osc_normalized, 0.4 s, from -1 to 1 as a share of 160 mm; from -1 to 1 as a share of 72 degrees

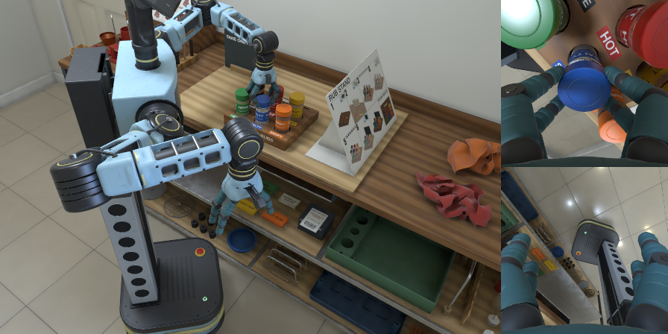R 242 -421 253, 0 0 -100, -95 -31 0, 112, tips 19 -66 131, 19 66 131, -19 66 131, -19 -66 131. L 421 196 150, 1 0 -100, 98 18 1, 38, tips 19 27 130, 19 -28 130, -19 -28 130, -19 28 130. Base. Camera 138 -1035 966, 14 73 -67, 98 -18 2

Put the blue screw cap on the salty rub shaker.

[0.000, 0.000, 0.000, 0.000, 0.000, 0.000, -1.00, 0.000, 0.000, 0.000, 0.000, 0.000, 0.000, 0.000, 0.000, 0.000, 0.000, 0.000, 0.000, 0.005, 0.002, -0.003, -0.001, 0.003, -0.572, 0.58, 0.000, 0.000, 0.000, 0.000, 0.000, -0.006, 0.000, 0.000, 0.000, 0.000, 0.000, 0.000, 0.000, 0.000, 0.000]
